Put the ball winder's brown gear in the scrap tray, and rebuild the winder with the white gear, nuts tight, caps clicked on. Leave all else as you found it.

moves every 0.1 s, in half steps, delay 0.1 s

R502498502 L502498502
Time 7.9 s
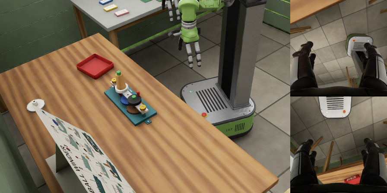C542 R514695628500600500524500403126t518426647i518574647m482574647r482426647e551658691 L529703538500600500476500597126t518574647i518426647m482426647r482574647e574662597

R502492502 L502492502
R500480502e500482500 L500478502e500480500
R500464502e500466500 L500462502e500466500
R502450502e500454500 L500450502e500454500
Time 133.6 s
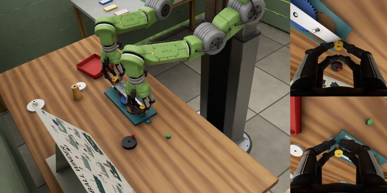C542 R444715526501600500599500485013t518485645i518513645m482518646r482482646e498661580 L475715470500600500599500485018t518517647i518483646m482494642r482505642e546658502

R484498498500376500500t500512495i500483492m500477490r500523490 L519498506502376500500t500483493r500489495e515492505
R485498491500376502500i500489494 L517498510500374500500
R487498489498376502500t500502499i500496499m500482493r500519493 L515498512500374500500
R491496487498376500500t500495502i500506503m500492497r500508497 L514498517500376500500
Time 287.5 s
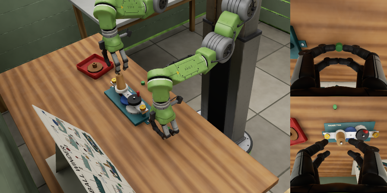C542 R451688511500600500557500418056t518464646i518535647m482535646r482465646e495648571 L496719444499600500557500418012t518515630i518486630m482494627r482506627e552667497

R434498599 L456436557
R430498606m500507500 L438468581
R428500606 L425488596
R428500604 L422496600
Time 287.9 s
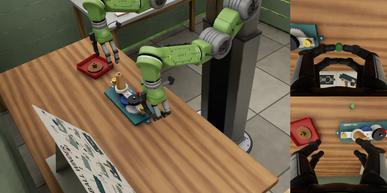C542 R436688532500600499557499418089t518447646i518553647m482552646r482448646e493647580 L486706457500600499556499417012t518515630i518486630m482494627r482506627e547662500

R434506597 L422498600
R444510584 L424500598
R464528558e489506513 L433498587
R481540532 L447502570
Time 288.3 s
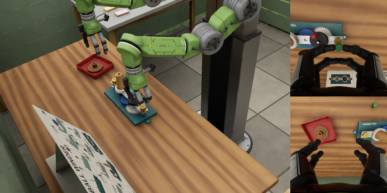C542 R423690551500600499557499418090t518447646i518553647m482553646r482447646e490647585 L469706477500600499556499417012t518515630i518486630m482494627r482506627e539659504

R495530511e500514502 L470518541e483490508
R500510502 L488534519
L498528504
L502516500
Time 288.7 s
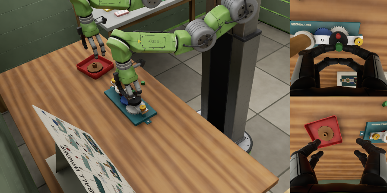C542 R421695554500600500557500418090t518447646i518553647m482553646r482447646e490649585 L463710485501600499556499417012t518515630i518486630m482494627r482506627e537658505

L504510500
L504514500
L502516500
L502514500
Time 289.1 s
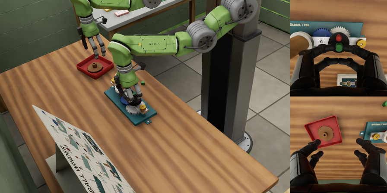C542 R421695553500600500557500418090t518447646i518553647m482553646r482447646e490649585 L463712485500600500556500417012t518515630i518486630m482494627r482506627e537659505

L502510502
hold
L502500500
hold
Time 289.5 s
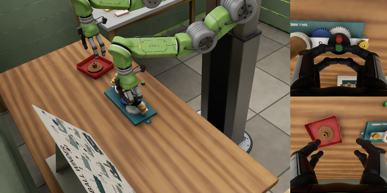C542 R421695553500600500557500418090t518447646i518553647m482553646r482447646e490649585 L463715485500600500556500417012t518515630i518486630m482494627r482506627e537660506

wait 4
R504498500 L504498500
hold
hold
R502498500
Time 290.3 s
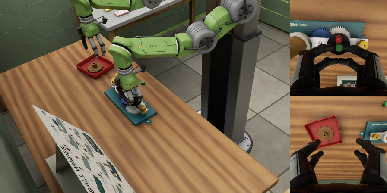C542 R421695553500600500557500418090t518447646i518553647m482553646r482447646e490649585 L463715485500600500556500417012t518515630i518486630m482494627r482506627e538660505

hold
L502500500t500486492i500520487m500513492r500488492
L502502500t500480486i500529478m500521484r500479484
L502504500m500522483
Lt500478485i500531476m500522483r500477483
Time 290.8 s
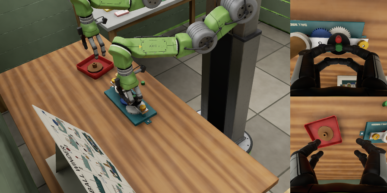C542 R421695553500600500557500418090t518447646i518553647m482553646r482447646e490649585 L463715484500600500556500417012t518514630i518486630m482495626r482506626e538660505

hold
hold
hold
hold
